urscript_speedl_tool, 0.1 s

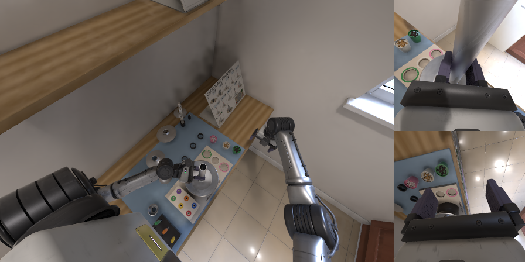R 335 632 266, 0 100 0, 77 0 -64, 94. L 24 651 111, 95 31 -9, -9 0 -100, 29. Base. Camera 1662, 0 88 47, 100 0 0

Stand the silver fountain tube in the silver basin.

speedl(in_tool([0.000, 0.000, 0.000, 0.00, 0.00, 0.00]), a=5) # right
rq_move(0) # right
speedl(in_tool([-0.078, -0.002, 0.025, 0.00, 0.00, 0.00]), a=5) # left
rq_move(255) # left
set_base([0.000, 0.000, 0.00])
